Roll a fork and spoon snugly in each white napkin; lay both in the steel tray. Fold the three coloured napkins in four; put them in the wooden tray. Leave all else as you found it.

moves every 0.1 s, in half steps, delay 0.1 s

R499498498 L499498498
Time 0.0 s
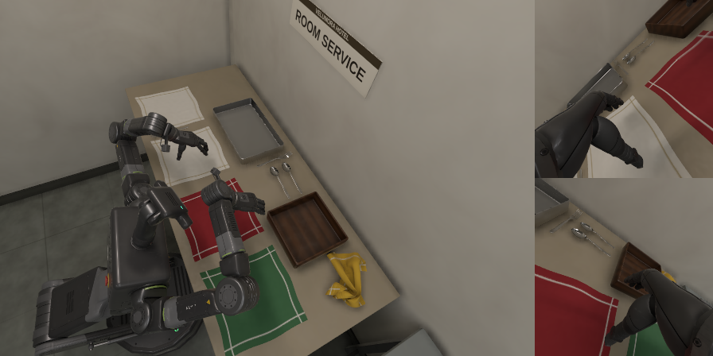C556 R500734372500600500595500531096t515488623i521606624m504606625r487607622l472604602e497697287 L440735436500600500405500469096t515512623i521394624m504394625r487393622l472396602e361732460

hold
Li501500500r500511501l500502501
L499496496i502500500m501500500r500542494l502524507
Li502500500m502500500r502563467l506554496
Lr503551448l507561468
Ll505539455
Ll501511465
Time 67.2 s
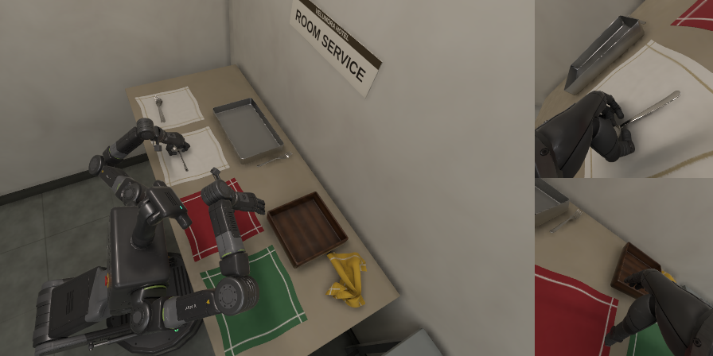C556 R500734372500600500595500531096t515488623i521606624m504606625r487607622l472604602e497697287 L416766464500600500411500455012t517473607i518435608m506456570r490459562l478461556e335765438

Lm500500502r500500502l500500502
hold
Lr500500502
L499494498l501500501
L501482498
L507468496e519486524
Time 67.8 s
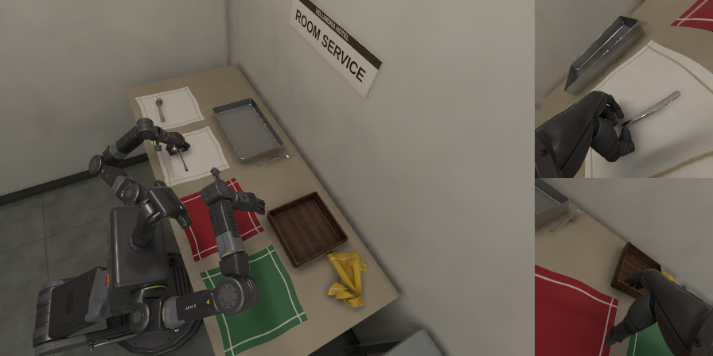C556 R500734372500600500595500531096t515488623i521606624m504606625r487607622l472604602e497697287 L416766464500600500411500455012t518472606i518434608m506457574r490460566l479461559e335765438

L522454490e532478541
L539446485
L559450480
L576452475502500501500
L586462474507500502500
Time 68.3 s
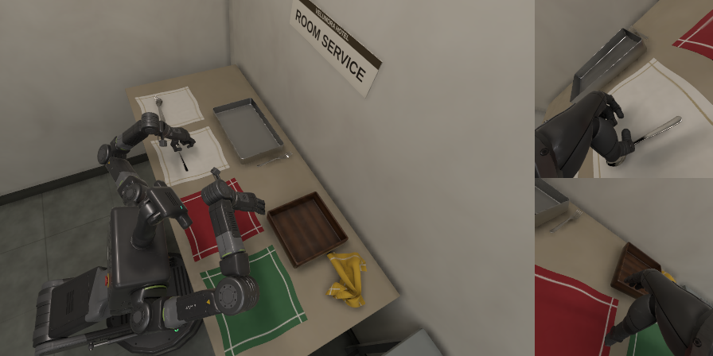C556 R500734372500600500595500531096t515488623i521606624m504606625r487607622l472604602e497697287 L426754461500600500411500455012t518472606i518434608m506457574r490459566l479461560e343757449

L591470477509500504500
L592476481512500505500
L593480485512500505500
L592484487512500505500
L594488487511502503500
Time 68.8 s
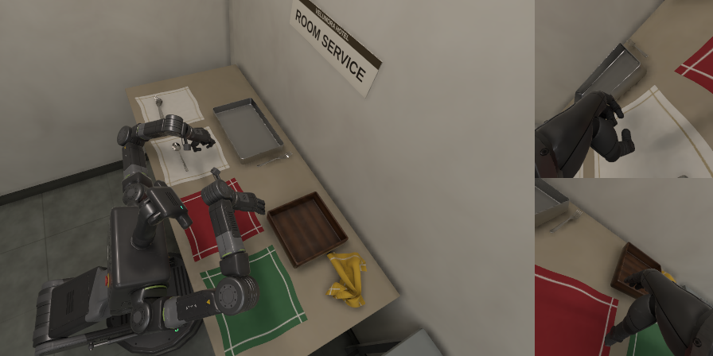C556 R500734372500600500595500531096t515488623i521606624m504606625r487607622l472604602e497697287 L451748457495599509410499455012t518472606i518434608m506457574r490459566l479461560e366742463

L596490488511502503500
L595494492512500505500e597466513
L594496495512500505500e597466505
L595496497511500503500e589470500
L595500499511500503500
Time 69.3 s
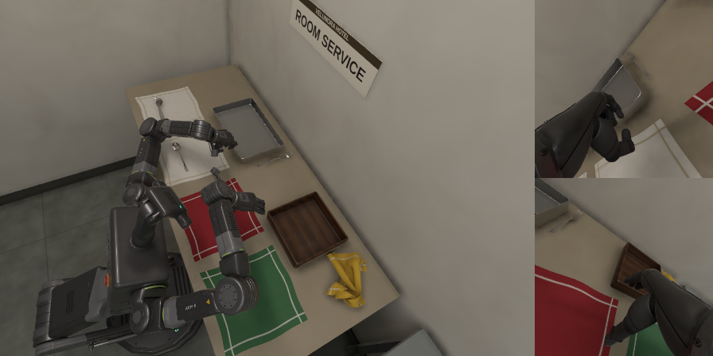C556 R500734372500600500595500531096t515488623i521606624m504606625r487607622l472604602e496696287 L476747456490598519410499456012t518472606i518434608m506457574r490459566l479461560e392733468

L596500501512500505500
L594502501512500505500
L593506506511500503500
L593510508511502503500e582486473
L594514509514502505500
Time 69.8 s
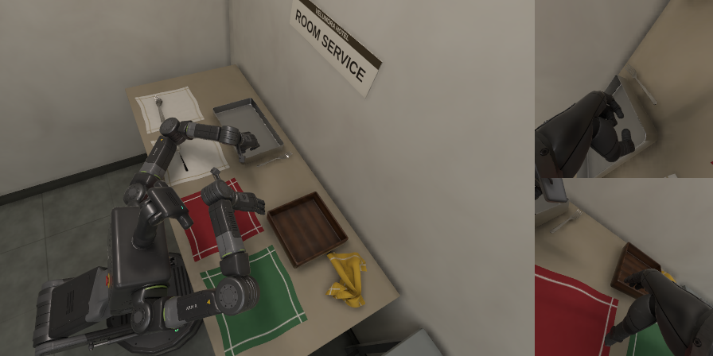C556 R500733372500600500595500531096t515488623i521606624m504606625r487607622l472604602e497697288 L501748457485595528410499456012t518472606i518434608m506457574r490459566l479461560e416728464

L592518512513500503500
L587526514511500503500
L575530515509500502500
L558532513506502500500
L534530509
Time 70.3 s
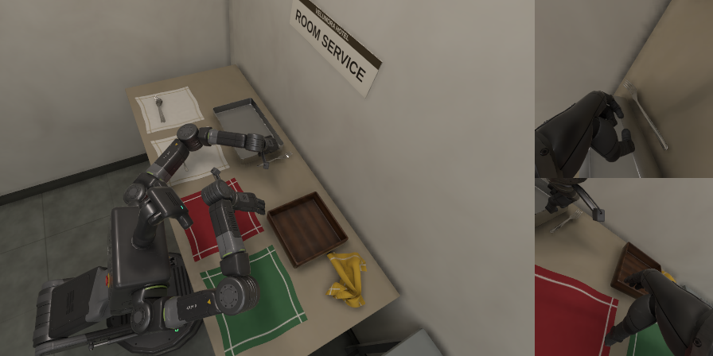C556 R500734372500600500595500531096t515488623i521606624m504606625r487607622l472604602e496696288 L524755461481591536410499456012t518472606i518434608m506457574r490459566l479461560e436727455

L516528506502500499500
L505516503
hold
hold
hold
L498500499e500498500
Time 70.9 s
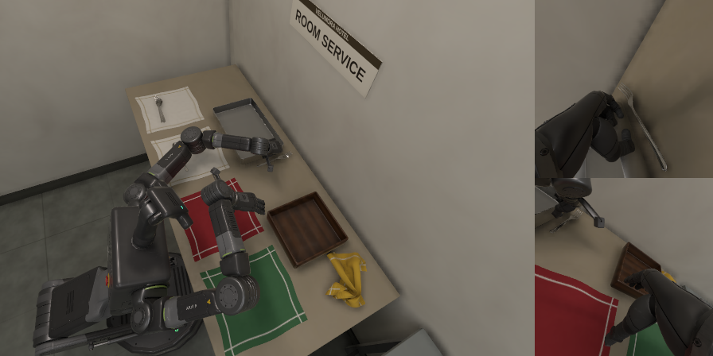C556 R500734372500600500595500531096t515488623i521606624m504606625r487607622l472604602e496696288 L528760462481591537410500456012t518472606i518434608m506457574r490459566l479461560e439730454

L498504499e500498500
L498506499
L498506499502500499500
L498510499
L498510499
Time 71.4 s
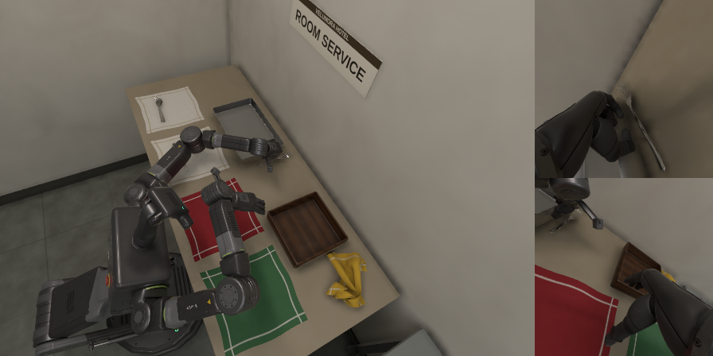C556 R500733372500600500595500531096t515488623i521606624m504606625r487607622l472604602e496696288 L527762463482591538410500456012t518472606i518434608m506457574r490459566l479461560e439730454

L497508497
L499508496
L499508498
L499508498
L498496499r499500500
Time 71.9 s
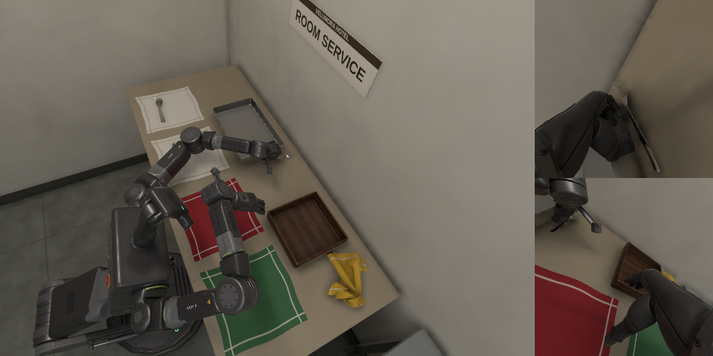C556 R500733372500600500595500531096t515488623i521606624m504606625r487607622l472604602e496696288 L527765463482591538410501456012t518472606i518434608m506457574r491459566l479461560e438731455

hold
hold
hold
hold
Lr500501500
L499498498505500503500
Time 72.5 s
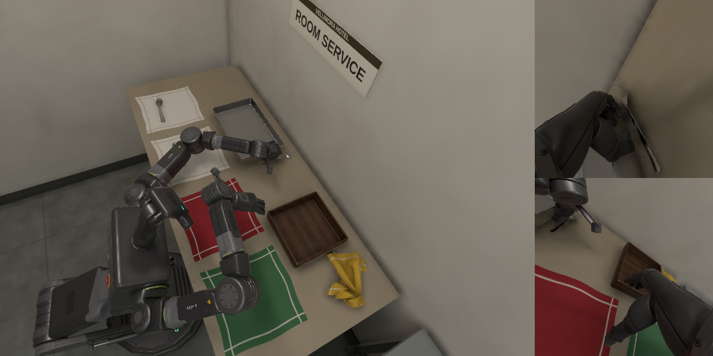C556 R500734372500600500595500531096t515488623i521606624m504606625r487607622l472604602e497696288 L527764463482591538410500456012t518472606i518434608m506457574r490460566l479461560e438731455

L499496498514500506500
L499498498522500511500
L499500496527500513500
L499506496524500512500r500499500
L501508496522500511500
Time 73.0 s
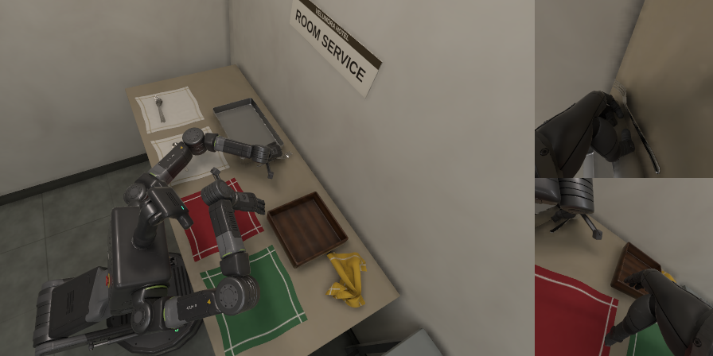C556 R500734372500600500595500531096t515488623i521606624m504606625r487607622l472604602e497696288 L527765463476583550410500456012t518472606i518434608m506457574r490460566l479461560e442731452

L499508498517500508500
L499504498510500506500
L498502499505500503500
hold
hold
